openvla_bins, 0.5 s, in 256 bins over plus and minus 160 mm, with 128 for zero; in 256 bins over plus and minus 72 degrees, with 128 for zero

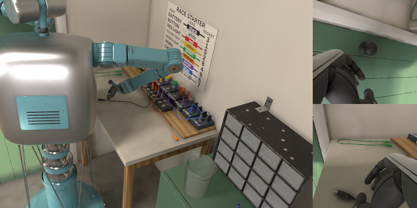R -274 -47 1690, -67 59 45, 4 -57 82, 12, tips 17 28 106, 17 66 108, 6 43 74. L -609 -290 1528, -58 69 44, 6 57 -82, 12, tips 18 -28 107, 17 -66 108, 7 -44 74. Base. Camera 994, 9 -81 -58

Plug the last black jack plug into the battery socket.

125 132 130 128 128 128 32 128 128 128 128 128 128 128 128 128 128 128 128 128 128 128 33 128 128 128 128 128 128 128 128 128 128 128 128
